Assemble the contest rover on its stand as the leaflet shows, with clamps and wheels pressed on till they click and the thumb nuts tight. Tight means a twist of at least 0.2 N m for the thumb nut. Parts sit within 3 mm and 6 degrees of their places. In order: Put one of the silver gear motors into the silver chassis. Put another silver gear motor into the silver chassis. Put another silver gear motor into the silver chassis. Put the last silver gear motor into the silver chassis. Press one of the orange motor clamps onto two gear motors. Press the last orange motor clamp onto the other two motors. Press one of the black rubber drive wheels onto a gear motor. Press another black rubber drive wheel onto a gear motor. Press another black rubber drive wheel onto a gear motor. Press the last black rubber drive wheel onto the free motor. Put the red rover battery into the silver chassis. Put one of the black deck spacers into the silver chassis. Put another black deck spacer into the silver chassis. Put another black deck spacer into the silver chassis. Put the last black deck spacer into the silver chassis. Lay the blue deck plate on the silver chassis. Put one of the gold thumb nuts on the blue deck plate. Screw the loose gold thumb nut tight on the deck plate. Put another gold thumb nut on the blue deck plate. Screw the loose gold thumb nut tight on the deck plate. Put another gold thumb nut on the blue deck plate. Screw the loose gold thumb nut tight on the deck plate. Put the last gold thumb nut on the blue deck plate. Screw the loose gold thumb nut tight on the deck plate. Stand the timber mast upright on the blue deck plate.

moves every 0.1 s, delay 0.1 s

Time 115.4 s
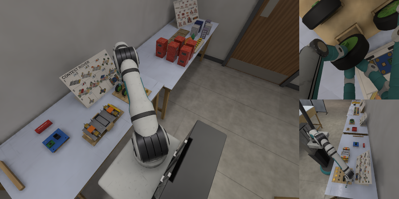C554 R445693452500600500416500555018t500483645i600468640m509514645r491514645l405469643e475583365

R481470468
R478478462
R475487459
R473493455
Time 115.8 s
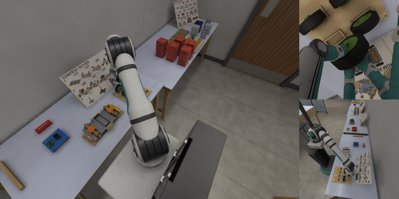C554 R436682438500600501416499555018t500483645i600468640m509514645r491514645l405469643e471569355

R472497453
R471498452
R471499452
R471499453
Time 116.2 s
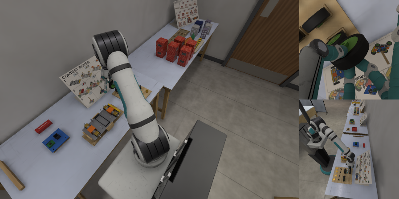C554 R424681418500600501416500555018t500483645i600468640m509514645r491514645l405469643e466560345

R471499453m496489495r504488494
R472498452
R472499452
R472499453
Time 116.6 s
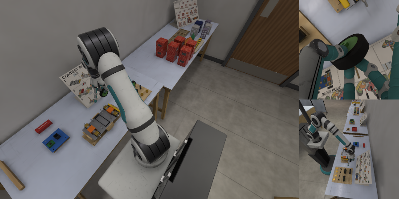C554 R411681398500600501416500555017t500483645i600468640m509514645r490513645l405469643e462555335

R472499453
R472498453
R472499454
R472501455
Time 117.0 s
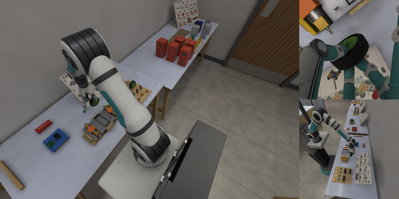C554 R398681377500600501416500555017t500483645i600468640m509513645r490513645l405469643e457552326

R474505456
R477513460
R480521466
R484527474
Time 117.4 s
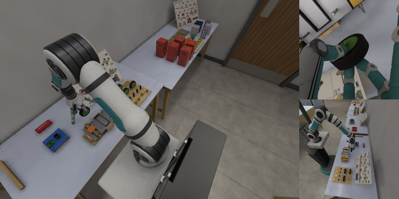C554 R387686359500600501416500555017t500483645i600468640m509513645r490513645l405469643e449554320

R488529480
R493524487
R496517492t500514492m497489494r503489494
R499508496
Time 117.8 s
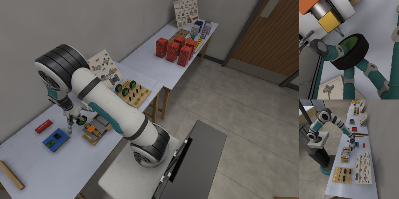C554 R382697351500600500416500555017t500483645i600468640m509513645r490513645l405469643e443560319

hold
hold
hold
hold
R502499501
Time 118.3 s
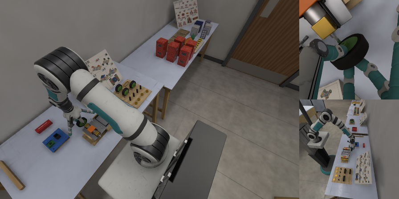C554 R381699350500600500416500554017t500483645i600468640m509513645r490513645l405469643e442560319

R502499502
hold
R502499501
hold
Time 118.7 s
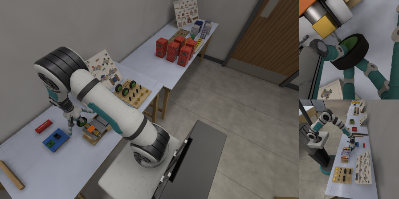C554 R382699351500600500416500554017t500483645i600468640m509513645r490513645l405469643e443560319

hold
R502498500500499500500
R503498499
R504498498
R506498498
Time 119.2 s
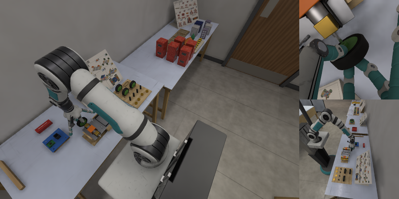C554 R382699350500600500416500554017t500483645i600468640m509513645r490513645l405469643e443560319

R507499497
R507499497
R508499496
R509499495m498488494
